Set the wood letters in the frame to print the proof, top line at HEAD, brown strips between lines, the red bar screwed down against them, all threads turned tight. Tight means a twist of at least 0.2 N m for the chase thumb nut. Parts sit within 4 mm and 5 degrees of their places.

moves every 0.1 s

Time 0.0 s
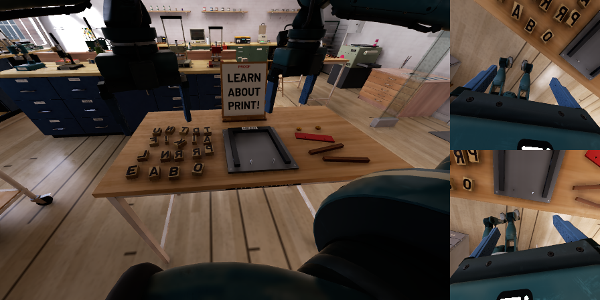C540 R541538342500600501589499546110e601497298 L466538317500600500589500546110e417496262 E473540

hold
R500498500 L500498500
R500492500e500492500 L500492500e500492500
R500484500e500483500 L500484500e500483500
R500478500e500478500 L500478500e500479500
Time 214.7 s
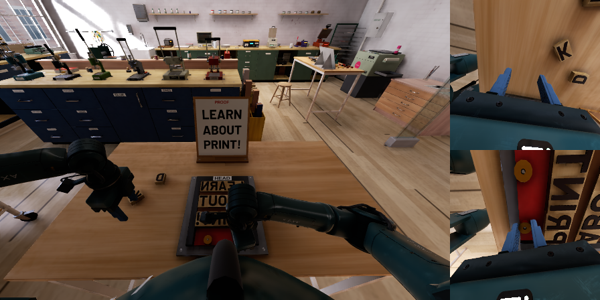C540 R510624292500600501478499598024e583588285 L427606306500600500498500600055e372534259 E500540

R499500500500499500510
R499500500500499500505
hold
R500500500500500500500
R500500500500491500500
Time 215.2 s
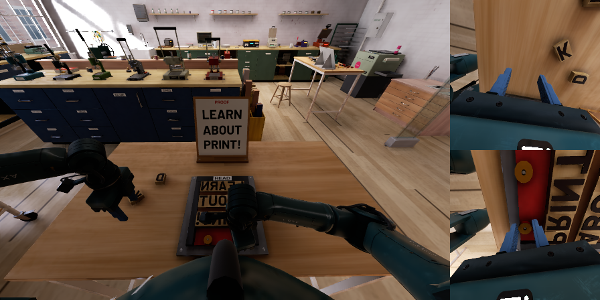C540 R510624292500600501476499597029e583588285 L427606306500600500498500600055e372534259 E500540

R500500500500475500500
R501500500500460500500
R501500500500449500500
R500500500500443500500
R500500500500442500500
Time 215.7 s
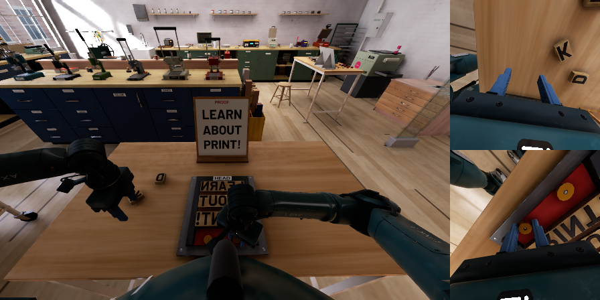C540 R510624292500600501410499543029e585581291 L427606306500600500498500600055e372534259 E500540

R500500500500442500500
R500500500500441500500
R500500500500441500500
R500499501500442500500
R500499500500442500500
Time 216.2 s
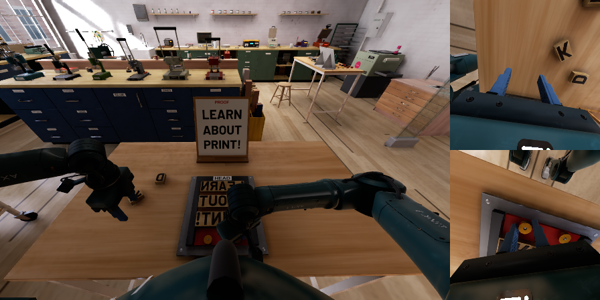C540 R510624292500600501422501438029e585571296 L427606306500600500498500600055e372534259 E500540

R500500500500442500500
R500500500500441500500
R500500500500441500500
R500500500500442500500
R500500500500442500500e497480508
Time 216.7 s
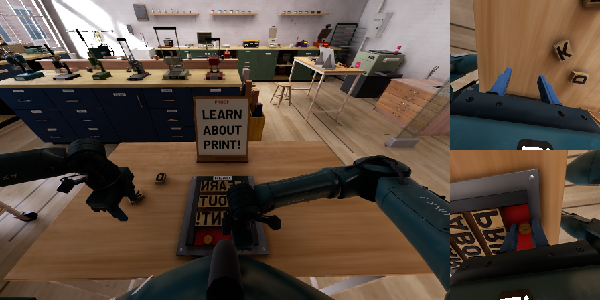C540 R510624292500600501522501402029e585562300 L427606306500600500498500600055e372534259 E500540

R500499500500441500500
R500499500500441500500
R500500500500442500500
R500500500500442499500
R500500500500442499500
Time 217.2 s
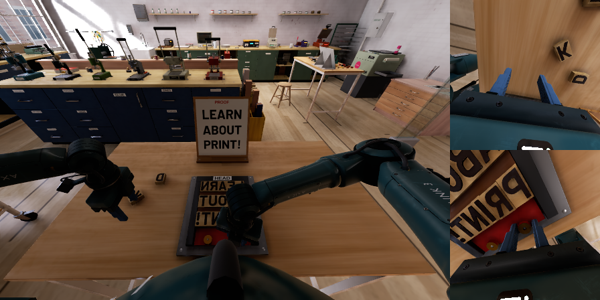C540 R510624292500600501594501466029e582553304 L427606306500600500498500600055e372534259 E500540

R500500501500441500500
R500499501500441500500
R500500500500442500500
R500500500500442500500
R500499500500441500500
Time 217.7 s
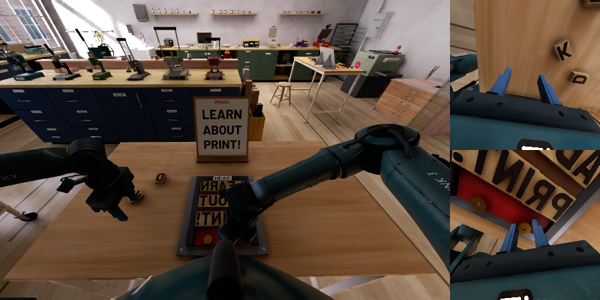C540 R510624292499600501563499578029e580545306 L427606306500600500498500600055e372534259 E500540

R500500500500446499500
R500500500500454499500
R500500500500468500487
R500500500500485500500
hold
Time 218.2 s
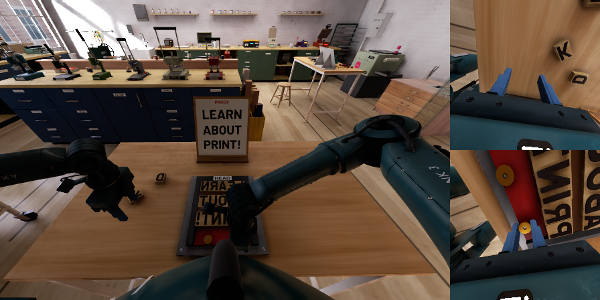C540 R510624292500600501507499600023e578541307 L427606306500600500498500600055e372534259 E500540

hold
R500500501500509500500
R500500501500525500492
R500500501500540500500
R500500501500551500500e503509498
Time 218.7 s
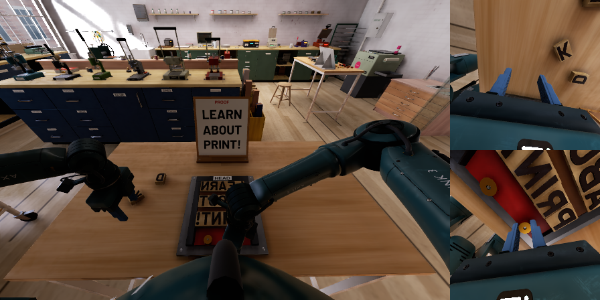C540 R510624291500600501549499587023e579543306 L427606306500600500498500600055e372534259 E500540

R500500501500557500500
R500500501500559500500
R500500501500559500500
R500500501500559500500
R500500501500559500500
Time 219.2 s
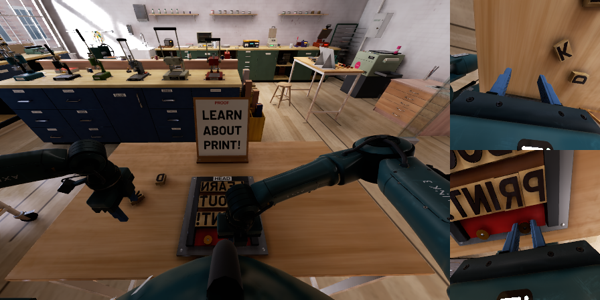C540 R510624291500600501600500504023e581551305 L427607306500600500498500600055e372534259 E500540

R501500501500558500500
R501500501500558500500
R501500501500559500500e504512496
R501500501500559500500
R501500501500559500500
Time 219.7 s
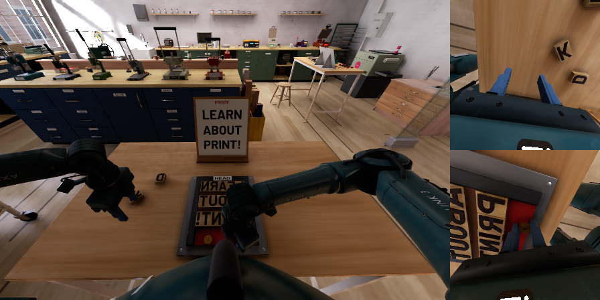C540 R510624292500600501538501407023e584558302 L427606306500600500498500600055e372534259 E500540

R501500500501559500500
R501500500501558500500
R501500500500558500500
R501500500500559500500
R501500500500559500500
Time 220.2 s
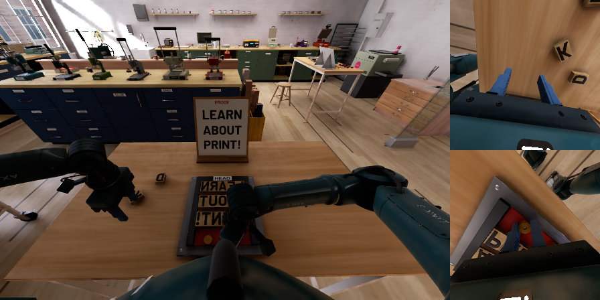C540 R510624292500600501433501426023e585567298 L427606306500600500498500600055e372534259 E500540

R501501500500558500500
R501501500500558500500
R501501500500559500500
R500501500500559500500e499516491
R500501499500558500500
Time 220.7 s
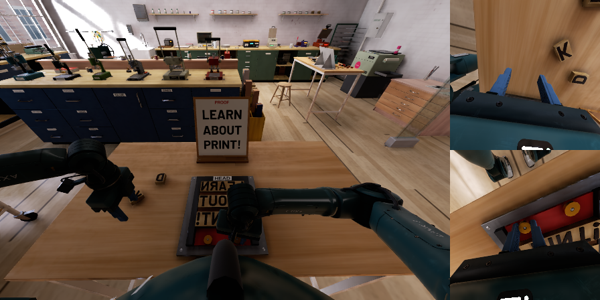C540 R510624292500600501404499528023e585577293 L427606306500600500498500600055e372534259 E500540

R500501499500558500500
R500501499500559500500
R500501499500554500500
R500501499500546500500
R500501500500532500500
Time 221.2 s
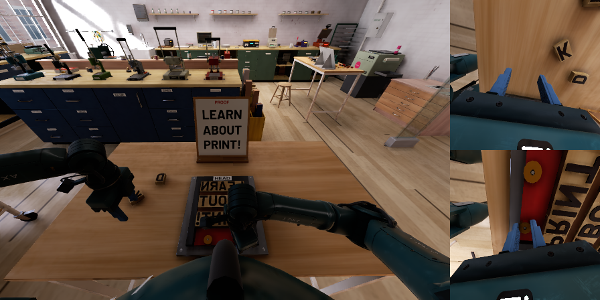C540 R510624292500600501464499593023e583587286 L427606306500600500498500600055e372534259 E500540

R500501500500514500500
hold
hold
R500501500500500500510
R500501500500500500507
